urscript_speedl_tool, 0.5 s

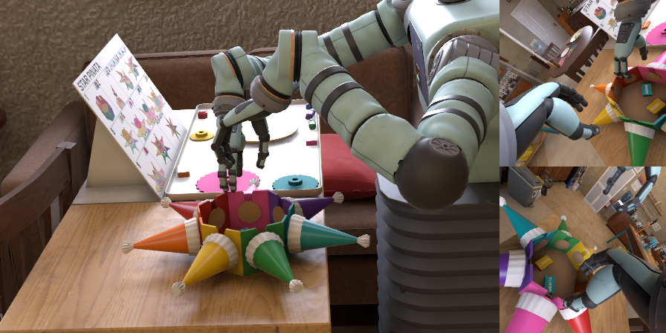R -67 595 1397, 0 100 0, -21 0 -98, 54, tips 12 6 105, 18 72 105, 3 73 106. L -40 493 1228, 0 100 0, 95 0 -31, 36, tips 13 -15 105, 18 -64 105, 3 -64 105. Base. Camera 716, -3 38 92, 100 7 0

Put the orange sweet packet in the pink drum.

speedl(in_tool([-0.122, -0.193, 0.008, 0.00, 0.01, -0.26]), a=5) # right
rq_move(86) # right
set_thumb([0.000, 0.000, 0.000]) # right
set_index([0.000, 0.000, 0.000]) # right
set_middle([0.000, 0.000, 0.000]) # right
speedl(in_tool([0.000, 0.000, 0.000, 0.00, 0.00, 0.00]), a=5) # left
rq_move(140) # left
set_thumb([0.000, 0.000, 0.000]) # left
set_index([0.000, 0.000, 0.000]) # left
set_middle([0.000, 0.000, 0.000]) # left
set_base([0.000, 0.000, 0.000])
